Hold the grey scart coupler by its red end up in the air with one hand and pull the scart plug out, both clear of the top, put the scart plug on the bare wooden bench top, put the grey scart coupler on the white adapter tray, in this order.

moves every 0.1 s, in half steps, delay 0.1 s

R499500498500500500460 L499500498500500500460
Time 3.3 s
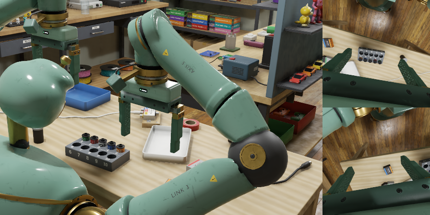C522 R497597442500600500417500555110e540579398 L440583496500600500417500555110e379563517

R505502509499508503460 L508506502497496499500
R515508521500520507467 L526516508494488499500
R525514534498530513500 L543526513490480499500
R530516538498534513500 L557536517486474499500
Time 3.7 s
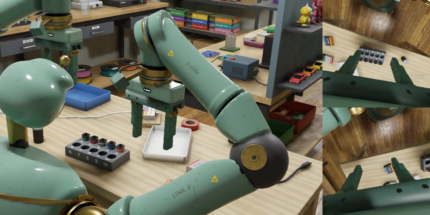C522 R500599446495600500424496565069e542582399 L445587498501600496413503548070e383566520

R530516538498536513500 L564540520485470498500
R530516538499536514500 L566540520485468498500
R530516538499536514500 L565540519483468496500
R530516541499536514500 L565542519483470496500
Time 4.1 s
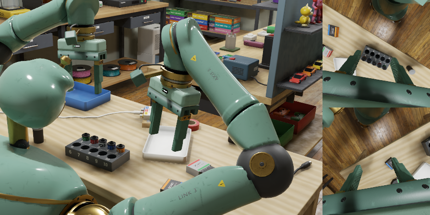C522 R507602455485599501445491583069e546588402 L459595502504599485404508527070e394575527

R528516542498536513500 L565540521485470498500
R528516539498536513500 L566540520485470498500
R530514538498536513500 L566540520483470496500
R531514540499536514500 L566540520483470496500
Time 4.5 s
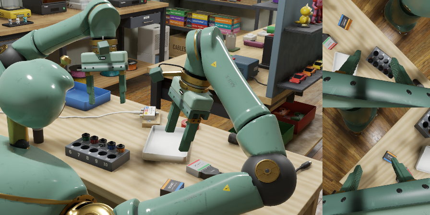C522 R513606463476597505470488595069e548594405 L473604506510596474401511504070e403585530

R530514541499536514500 L566540520485468498500
R531516540498536513500 L566540520485468498500
R531516540500536512500 L566538520485470495500
R530514541500536512500 L567538522485470495500e540550501
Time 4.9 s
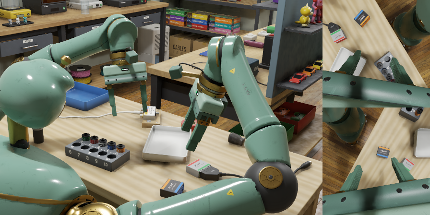C522 R520610472468594512498487599069e550599408 L487613511518592466403511480070e411594531

R531514542499536514500 L567538522485470498500
R531516542499536514500 L567540522485468498500
R531516542498536513500 L568542519485468495500
R530516541498536513500 L567542518485468495500
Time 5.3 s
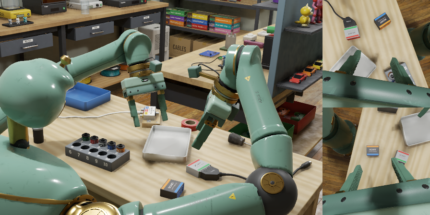C522 R527613481463591520526490596069e551604410 L502622515527588460410509457070e420603530

R530516541499536514500 L566542516485470495500
R530518541499536514500 L567544513485470498500
R529518543498536513500e503532517 L562546506485470498500
R529518543500536512500 L557548501486470497500
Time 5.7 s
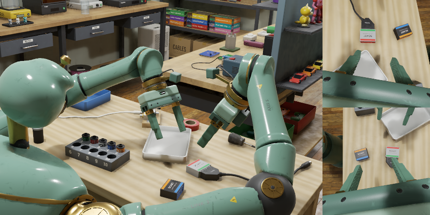C522 R534617490460587529551495586069e552609414 L515632517537582457422503438070e428611525

R521520539500534512500 L544542494489476497500
R512520530499530510500 L529528489493482497500
R504514518500520507500 L514516489496490498500
R500506507
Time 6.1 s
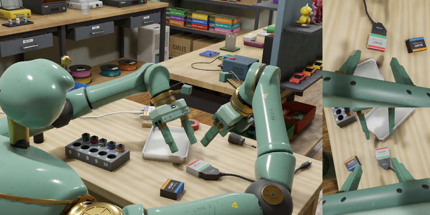C522 R537622497460584537568500573069e552614416 L522640516544579458431499428070e430617525

L501498497499498498500
R499498498 L499496498
hold
hold
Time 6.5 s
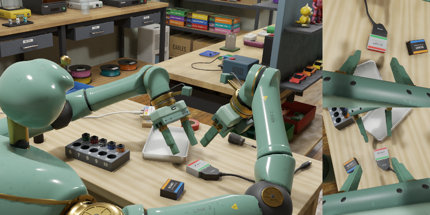C522 R537622497460584537569500573069e553615416 L523640516545579458432499427070e429618525

hold
hold
R498496497 L497498499
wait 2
L499498498
hold
L501500494
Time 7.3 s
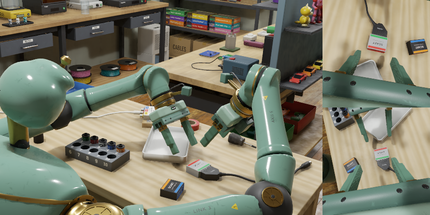C522 R537622497460584537568500573069e553615416 L522640516545579458432499427070e429618525

L509514488502502499500
L520530479
L525540473
L525540473
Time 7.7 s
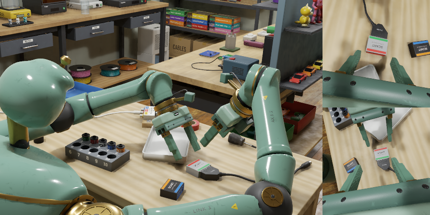C522 R537622497460584537568500573069e553615416 L526645512545579458431500428070e432621523

R497498499 L520534479
L513522487
L505510492
L501502497
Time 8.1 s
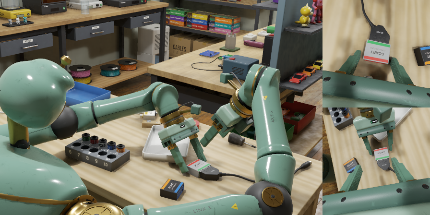C522 R537622497460584537568500573069e553615416 L529651508545579458431500428070e434623521

hold
L500498500500500500460
L499498498500500500460
L499498498500500500460
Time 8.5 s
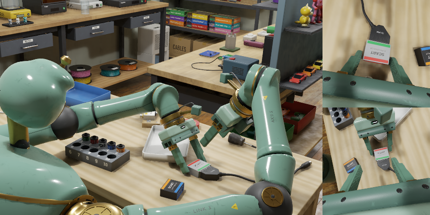C522 R537622497460584537568500573069e553615416 L529651508545579458431500428054e434623520

L497498499502500499490
L498498501502500499490
L500500500500500500490
hold
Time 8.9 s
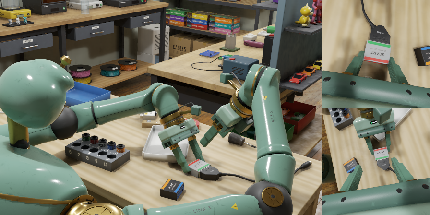C522 R537622497460584537568500573069e553615416 L529651509545579458431500428054e434623521

hold
hold
hold
L499476498
L497452499
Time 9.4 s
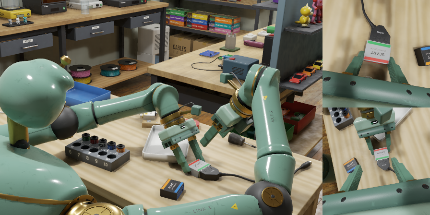C522 R537622497460584537568500573069e553615416 L529649509545579458431500428054e434622520

L491428496
L483422496
L477438497
L476464496
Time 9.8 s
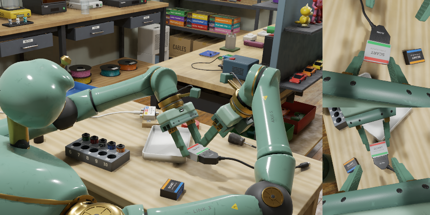C522 R537622497460584537568500573069e553615416 L526635508545579458431500427054e433614521

L483482496
hold
hold
hold
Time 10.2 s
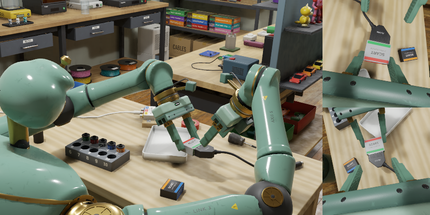C522 R537622497460584537568500573069e553615416 L524633508545579458431500428054e432614522

hold
hold
hold
hold
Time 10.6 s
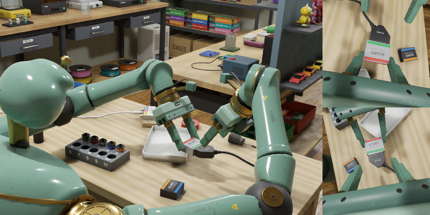C522 R537622497460584537568500573069e553615416 L524633508545579458431500428054e432614522

hold
hold
hold
hold
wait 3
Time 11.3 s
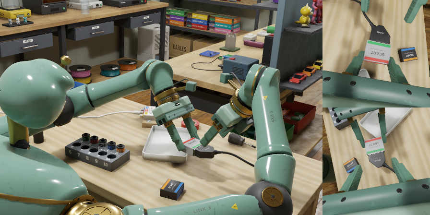C522 R537622497460584537568500573069e553615416 L525633508545579458431500428054e432614522

hold
hold
hold
hold
hold
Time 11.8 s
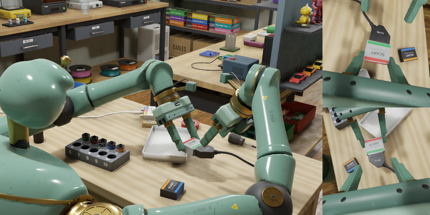C522 R537622497460584537568500573069e553615416 L525633508545579458431500428054e432614522

hold
hold
hold
hold
hold
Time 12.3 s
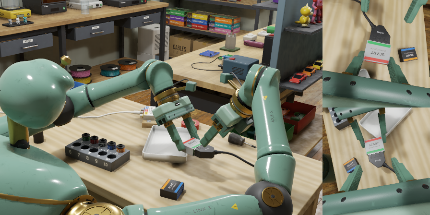C522 R537622497460584537568500573069e553615416 L524633508545579458431500428054e432614522

hold
hold
R494516501
R488534507499500498500
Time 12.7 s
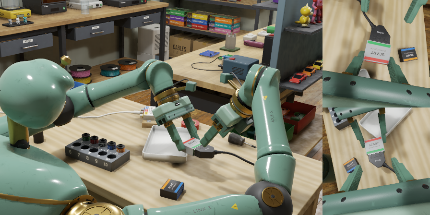C522 R537622497460584537568500573069e553615416 L524633508545579458431500428054e432614522

R484546512
R480546517501498497500
R482536513
R487524510500500500500
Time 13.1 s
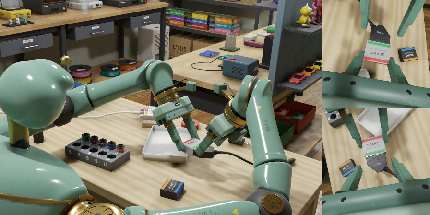C522 R533632500461584537568499574069e553620417 L525633508545579458431500428054e432614522

R493512504
hold
hold
R499496498500500500460
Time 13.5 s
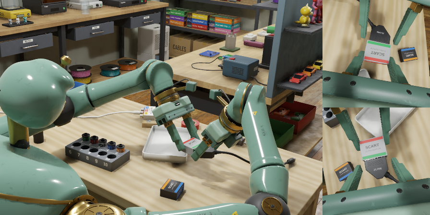C522 R532634501461584537568499573069e553622417 L525633508545579458431500428054e432614522

R499498498500500500460
R499498498500500500460
R499498498500500500460
R499498498500500500490
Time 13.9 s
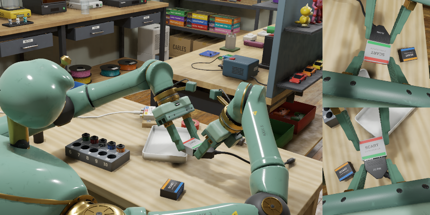C522 R532634501461584537568499573046e553621417 L524633508544579458431500428054e432614522

R499498498500500500490
R498498497500500500490
hold
hold
R497498499
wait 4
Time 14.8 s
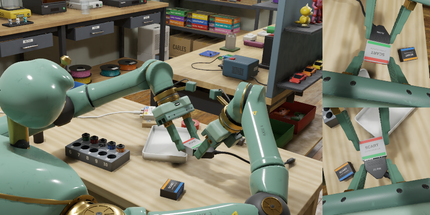C522 R532634501461584537568499573046e553621417 L524633508544579458431500428054e432614522

R503498493499500498500
R509498488498500497500
R514498484495500496500
R516498483494500494500
R520498483494500494500
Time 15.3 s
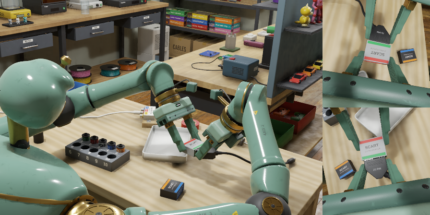C522 R533634500462586535568499574046e553620416 L525633507545578457431500428054e432614522

R521498480494502494500
R522496479496502493500
R514496484
R506498491499500498500
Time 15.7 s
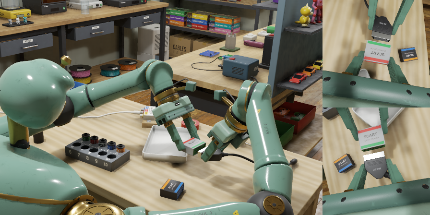C522 R537634496465588533568499573046e553619414 L524633508545579458431500428054e431614523

hold
hold
R499498498
hold
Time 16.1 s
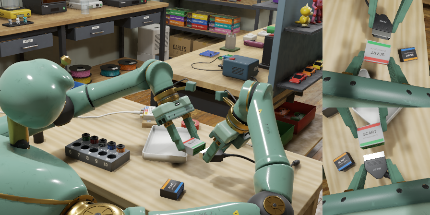C522 R538634496466588533568499573046e553619414 L524633508545579458431500428054e431614522

R500502500 L498498501
R498518501502500503500 L492500517500498500500
R497540499506500506500 L482504537500496500500
R499560498507500507500 L473508559499496498500
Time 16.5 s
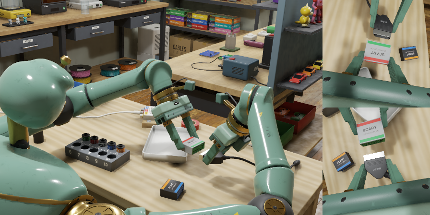C522 R538638496464587534568499573046e554622412 L523634512545579459432500427054e430614524

R501568497507500507500 L467508576499494498500
R500558500503500505500 L462508587499494498500
R500538500 L462508587500494500500
R499522498 L462508584500494500500
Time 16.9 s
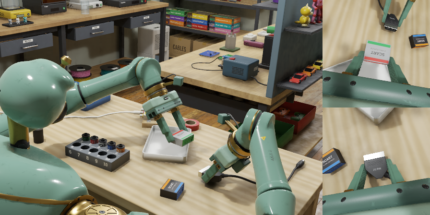C522 R538650496460584537568500573046e554629408 L516636530548578460435500424054e423615530

R499510498500500500515 L465508580500494500500
L471506564
R499502498500500500500 L481504545500496500500
L490502522
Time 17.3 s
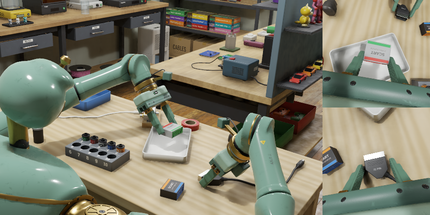C522 R538651496460584537568500573061e554630408 L510638543549578461438500422054e421614532

L495500508
L500498500502500499500
hold
hold
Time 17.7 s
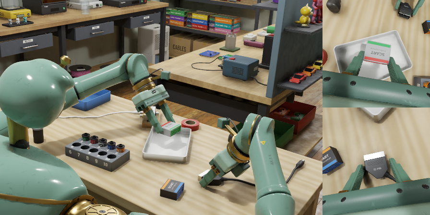C522 R538651496460584537568500573061e554630408 L510638545550578462438501421054e421614532

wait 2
R513472487 L499514498
R528440473 L499528498499502498500
R535414465 L497540499
R532410464 L497542499
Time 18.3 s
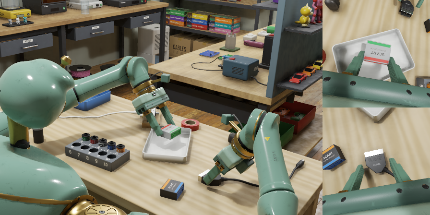C522 R542644492460584537568500573061e554625406 L510642544550577461437501422054e419618533

R527418472 L497536499
R521434478 L500526500
R512460485 L499516498
L499508498501500502515
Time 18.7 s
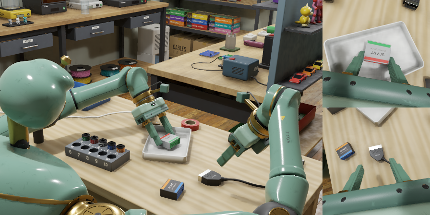C522 R547628487460584537568500573061e554617405 L510649545550577461437501422054e418622534

hold
L500502500500500500500
hold
hold
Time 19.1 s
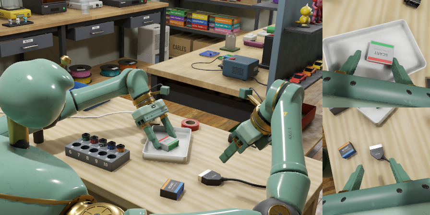C522 R548627487460584537568500573061e554617406 L509650544550577461437500422070e418622534

hold
L488484507
L476464515
L460440515e473478514
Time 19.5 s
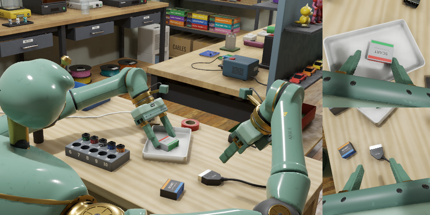C522 R548627487460584537568500573061e554617406 L507647546550577461437501422069e417620535

L447426509
L444424497
L448434487
L461452486
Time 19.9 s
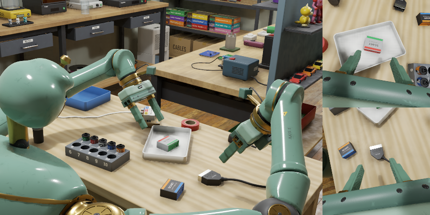C522 R548627487460584537568500573061e554617405 L497632547550577461438501422069e407616540

L474466488
L487482494
L495492496
hold
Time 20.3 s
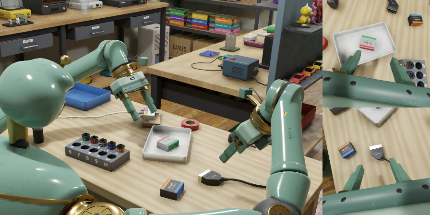C522 R548627487460584537568500573061e554617405 L493628545550577461438501422069e404614541

hold
hold
hold
hold
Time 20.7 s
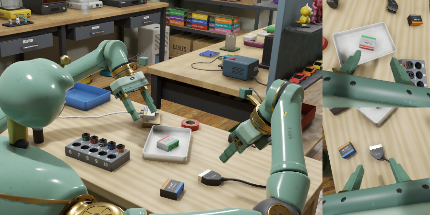C522 R548627487460584537568500573061e554617406 L493628545550577461437501422069e404614541

hold
hold
hold
